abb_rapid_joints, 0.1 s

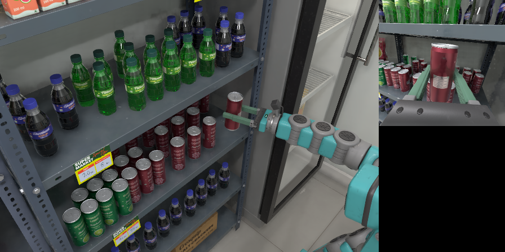R joints 17 -8 20 30 58 6 87, 517 -18 1017, 94 33 2, 33 -94 0, 52. Torso joints 196. Camera -47 718 1718, 55 -53 -64, -70 -71 -1
MoveAbsJ [16.7,-8.4,19.9,30.3,57.5,5.6,87.1], vmax, fine, tool0;
g_MoveTo 51.5;
Set_torso [195.7];

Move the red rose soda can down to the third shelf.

MoveAbsJ [23.9,-8.0,25.1,31.8,53.7,3.7,81.8], vmax, fine, tool0;
g_MoveTo 42.0;
